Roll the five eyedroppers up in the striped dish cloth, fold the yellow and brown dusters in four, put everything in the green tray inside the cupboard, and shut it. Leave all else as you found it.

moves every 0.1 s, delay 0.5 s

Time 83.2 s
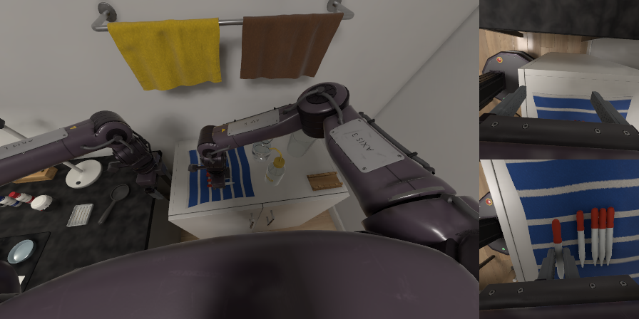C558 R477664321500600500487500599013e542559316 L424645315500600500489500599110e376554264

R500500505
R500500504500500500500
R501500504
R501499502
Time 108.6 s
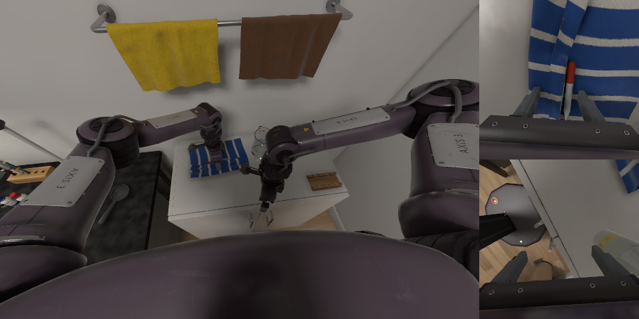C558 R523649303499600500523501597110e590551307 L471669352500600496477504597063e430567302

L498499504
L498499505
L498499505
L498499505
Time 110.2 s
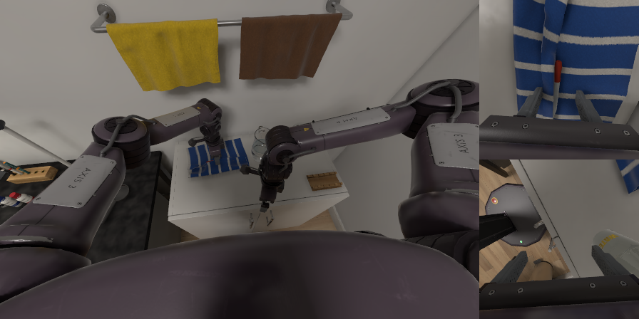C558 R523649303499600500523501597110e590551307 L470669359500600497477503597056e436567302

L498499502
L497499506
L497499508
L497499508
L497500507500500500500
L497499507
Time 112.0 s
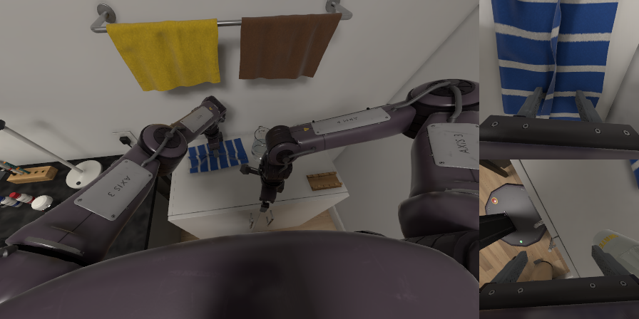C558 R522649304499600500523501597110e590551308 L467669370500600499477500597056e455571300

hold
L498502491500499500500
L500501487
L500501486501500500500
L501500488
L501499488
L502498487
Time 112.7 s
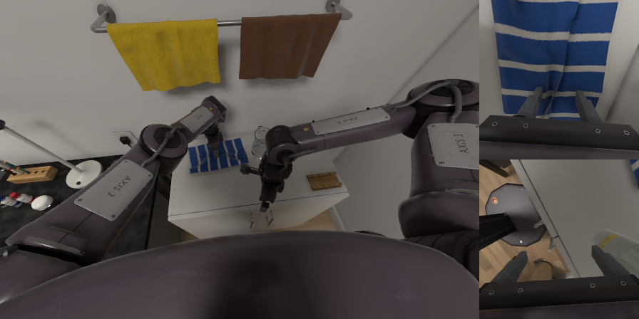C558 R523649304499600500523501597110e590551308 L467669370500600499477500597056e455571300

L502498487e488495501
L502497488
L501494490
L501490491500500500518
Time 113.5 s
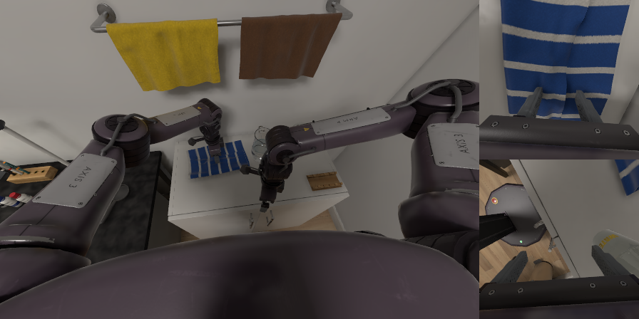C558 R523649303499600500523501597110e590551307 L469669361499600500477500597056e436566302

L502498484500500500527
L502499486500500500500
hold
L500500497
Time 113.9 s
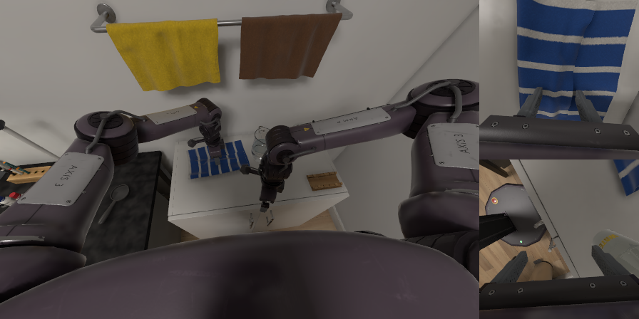C558 R523649303499600500523501597110e590551307 L470666356499600500476500597058e430564302

hold
hold
L499503498
L499507498
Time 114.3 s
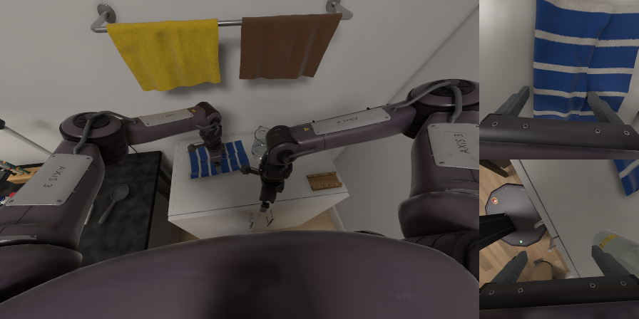C558 R523649303499600500523501597110e590551308 L472665350500600500477500597100e425564301

L500509498
L500509497
L500508498
L500506499
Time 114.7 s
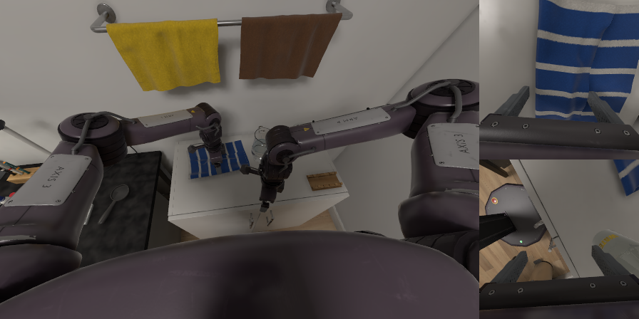C558 R523649304499600500523501597110e590551308 L472666349500600500477500597100e425564301

L500503498
L499501498
hold
L499499499500500500497
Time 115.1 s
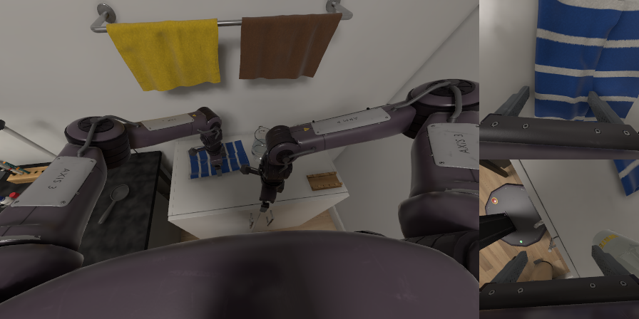C558 R523649303499600500523501597110e590551308 L472670349500600500476500597100e426566301

hold
hold
hold
L499499498500500500497
hold
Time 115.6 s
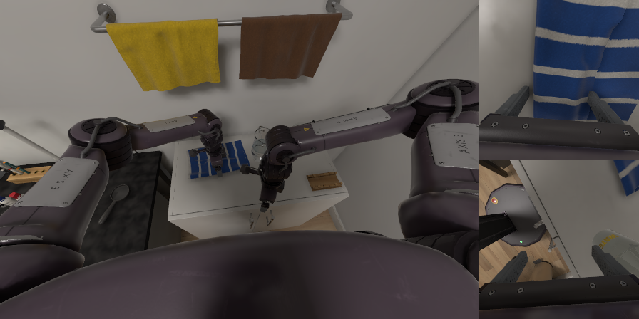C558 R523649303499600500523501597110e590551308 L472671349500600500477500597100e427567301

L499499499500500500497
hold
L500500499500500500497
hold
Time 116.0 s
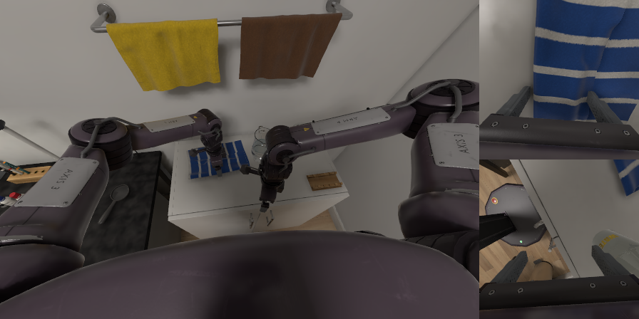C558 R523649303499600500523501597110e590551308 L472671349500600500477500597094e427567301

L500499498500500500497
hold
L499499499500500500497
hold
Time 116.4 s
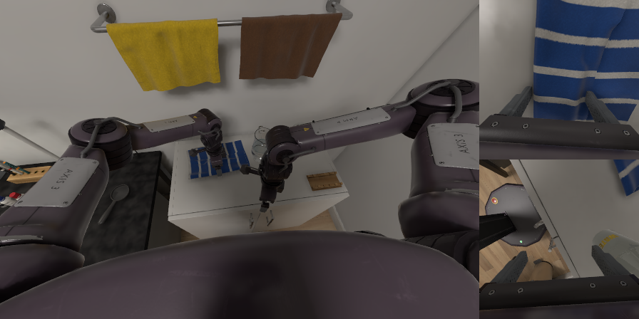C558 R523649303499600500523501597110e590551308 L472671349500600500477500597088e427567301

hold
L499499498501500500497
L500499497
L500499496500500500497
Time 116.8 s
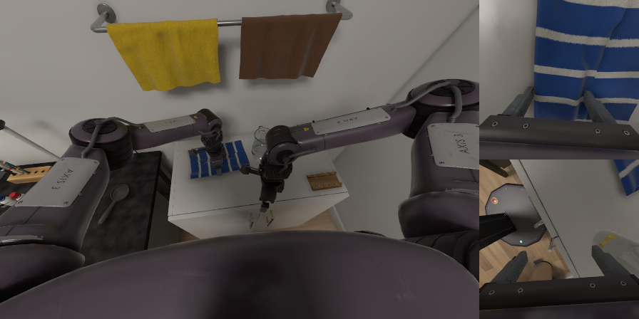C558 R523649303499600500523501597110e590551308 L472671349500600500477500597082e427567301

L501499495
L501500495500500500497
L500500496
L500499496500500499497
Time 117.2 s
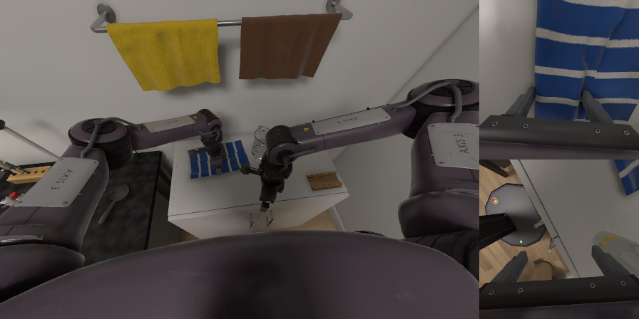C558 R523649303499600500523501597110e590551307 L471671349499600500477500597079e426567301

L501499495
L500499495500500500497
L500499495
L501500494500500500497
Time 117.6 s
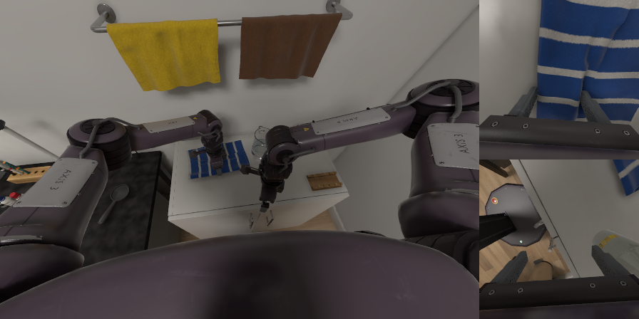C558 R523649303499600500523501597110e590551308 L472671347499600500477500597073e426567301

L500499495500500500497
L500499496500500500497
L500499496500500500497
L500499496500500500497
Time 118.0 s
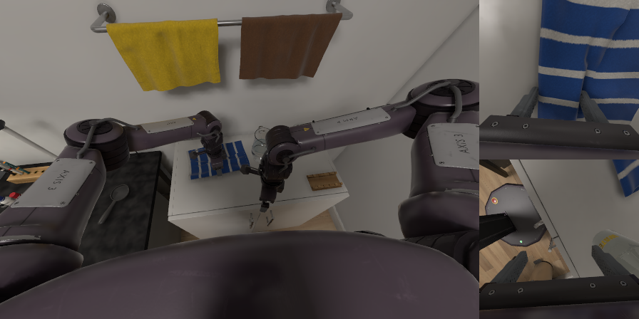C558 R523649303499600500523501597110e590551307 L472671346500600500477500597067e425567300

L500499497500500500497
L500499498500500500497
L500500499500500500497
L500500499500500500497
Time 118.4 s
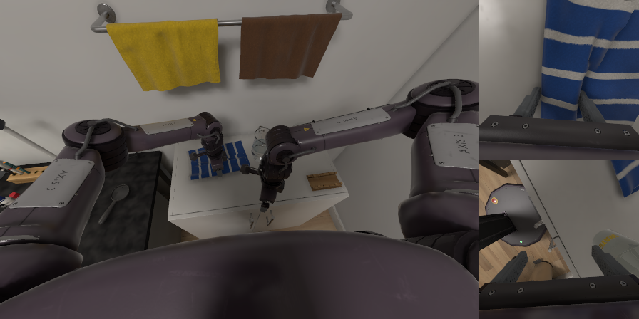C558 R523649304499600500523501597110e590551308 L473671344500600500477500597061e424567300

hold
L500499499500500500497
L500499499500500500496
L499499499499500499500
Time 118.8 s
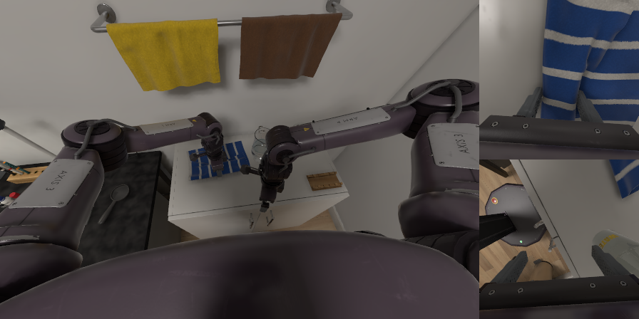C558 R523649304499600500523501597110e590551308 L473671344500600500477500597056e424567300

L499499499497500499500
L499499499496500499500
L500498498495500499496
L499498498496500499509
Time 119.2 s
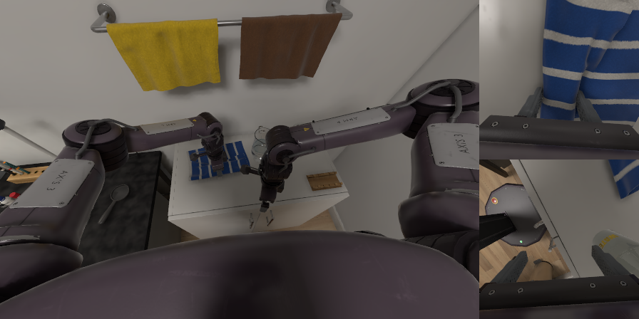C558 R523649304499600500523501597110e590551308 L473671344500600499477500597054e424568300

L500498499496500499500
L500498499496500499500
L499498498496500499500
L499498498496500499500
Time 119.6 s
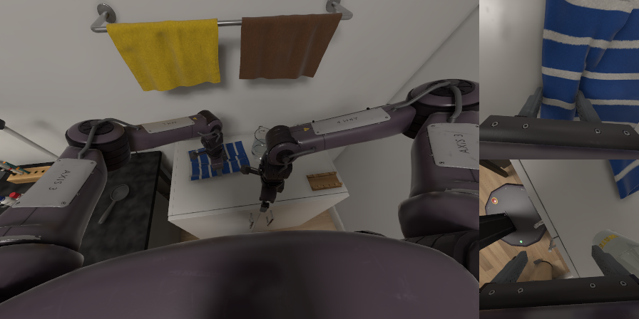C558 R523649304499600500523501597110e590551308 L473671344501600495477505597053e425568300

L499498499495500499509
L499498499495500499500
L500498499496500499500
L499498498496500499500
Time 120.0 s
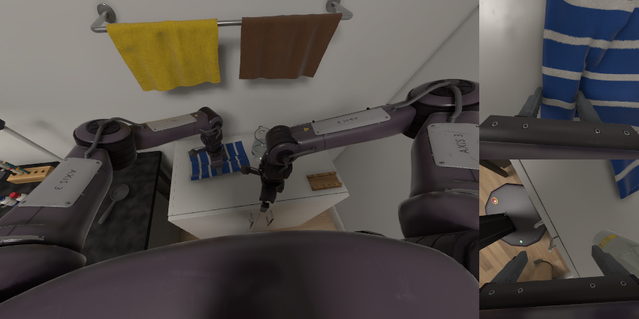C558 R523649303499600500523501597110e590551308 L473670344502599488477512597054e428568301

L499498498496500499500
L499498498496500499500
L500498497495500499500e523499500
L500498497495500499500
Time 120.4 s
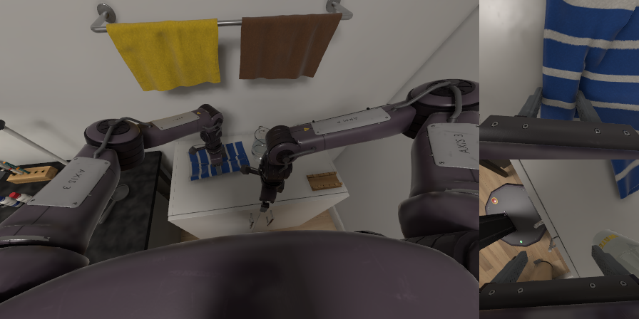C558 R523649303499600500523501597110e590551307 L473670344504598481477520595054e433568302

L499497498496500499500
L498499497496500499500e526506497
L499498498496500499500e527504495
L500497498e519503497
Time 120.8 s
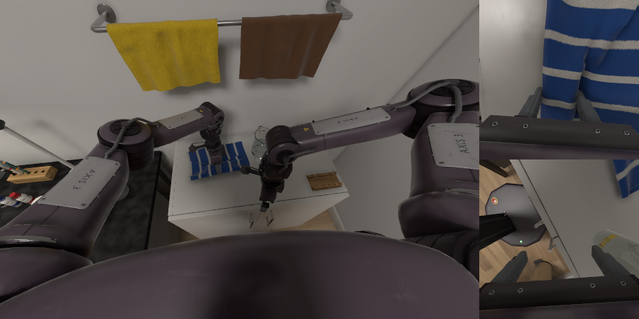C558 R523649303499600500523501597110e590551308 L473669344506596474477526594054e438569302

Le509504498
hold
hold
hold
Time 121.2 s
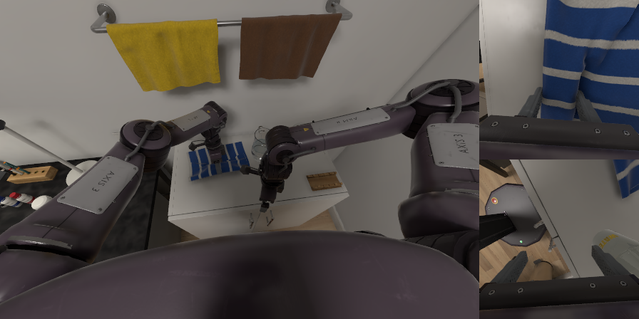C558 R523649303499600500523501597110e590551308 L473669344507594468478533592054e447569302

hold
L499499496500500500508
hold
hold
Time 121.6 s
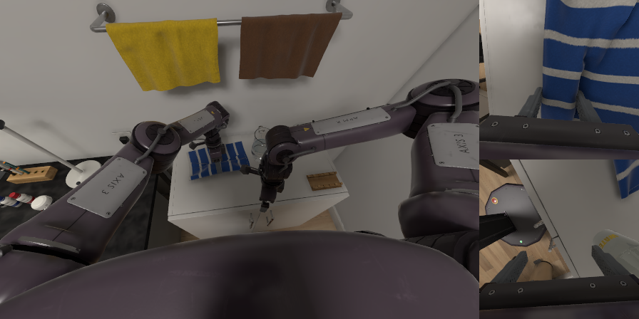C558 R522649303499600500523501597110e590551307 L473669344507594467478534591054e452570301

hold
hold
hold
hold
hold
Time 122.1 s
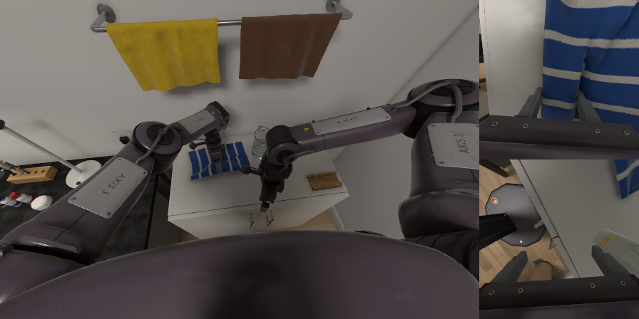C558 R523649303499600500523501597110e590551307 L473669344507594467478534591053e452570301

L498501495502500500507
L498501496504500501500
L498501496504500501500
L499501497504500501500
L499501498504500501500
L499501498504500501500
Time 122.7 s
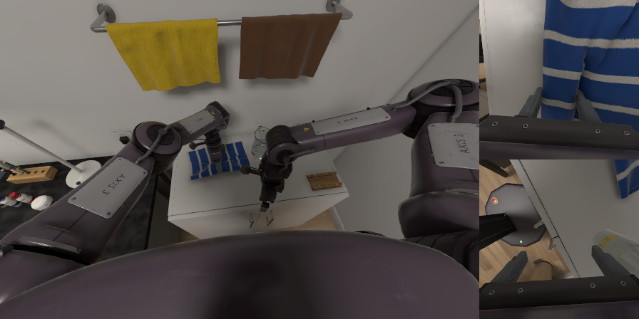C558 R522649303499600500523501597110e590551307 L473669344507594467478534592053e452570301

L499501498505500501500
L499501498505500500500
L499500498504500500500
L500500499504500501500
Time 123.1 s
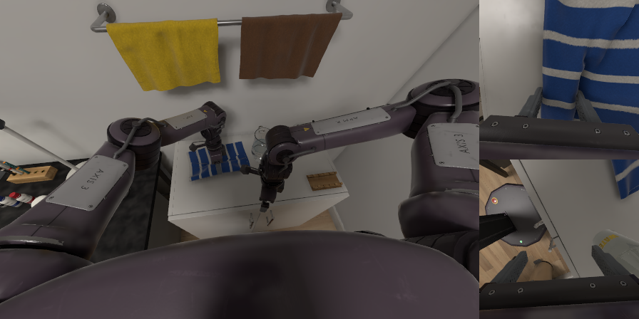C558 R523649304499600500523501597110e590551308 L473669344505596473478527594053e442568302

L500500499505500501500
L500500498505500501510
L499499498504500501500
L500499499504500501503
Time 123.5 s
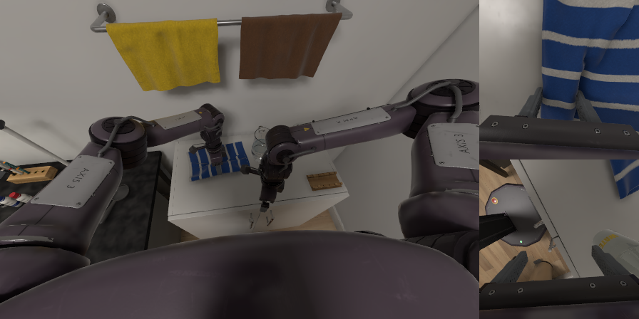C558 R523649304499600500523501597110e590551308 L473670344504598480477520595053e435567302

L500499499505500501500
L500499499504500501507
L499499499503500501500
L499499499503500500508
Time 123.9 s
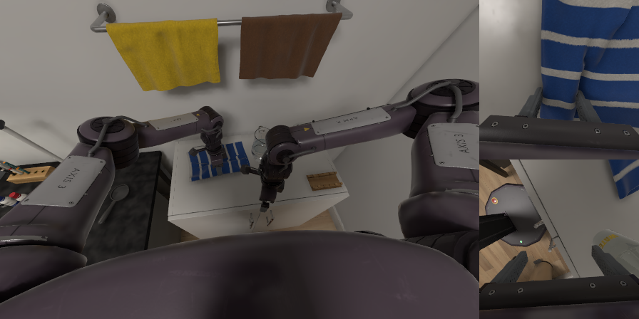C558 R523649303499600500523501597110e590551308 L473670344503599487477513596053e430567302

L499499499503500500500
L499498498502500500512
L500498498502500501500
L500498499502500501504
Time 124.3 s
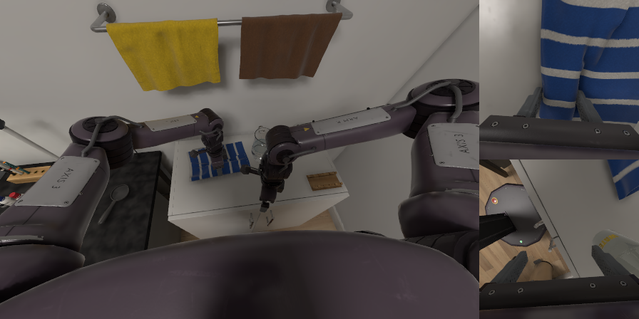C558 R523649304499600500523501597110e590551308 L473670344501600494477506597056e427566301

L500498499502500500500
L499496500503500500500
L498492500504500501500e499493502
L498488501505500501500
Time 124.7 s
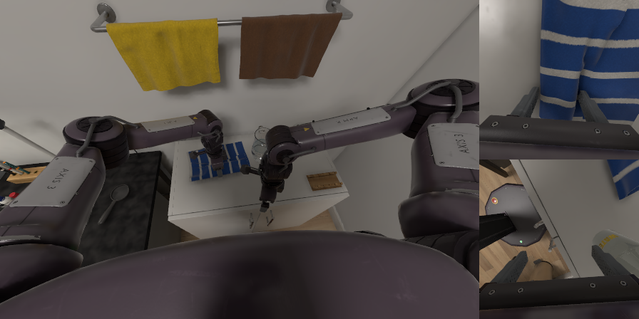C558 R523649304499600500523501597110e590551308 L473670344501600497477503597068e425566301

L499486502505500501500
L499488503505500501500
L499493504505500501500
L499497505505500501500
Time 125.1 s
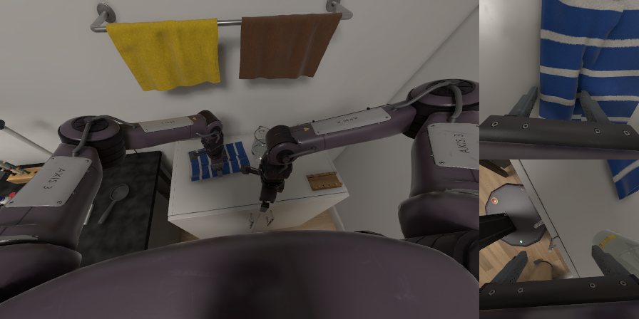C558 R523649303499600500523501597110e590551308 L473669344500600501477499597072e424565301

L498499505505500501500
L497500505504500501500
L498501504503500501500
L499503503503500501500
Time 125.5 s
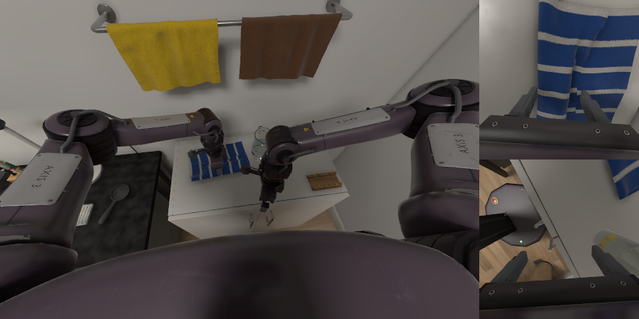C558 R523649304499600500523501597110e590551308 L473664346498600508477491597072e421562301

L499506501
L499507501
L498505504
L497502507
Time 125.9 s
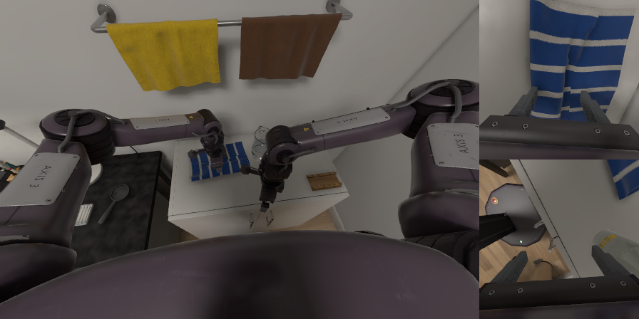C558 R523649304499600500523501597110e590551308 L472664349496599515477485596072e420561301

L497500508
L497500509
L497500510
L497500510
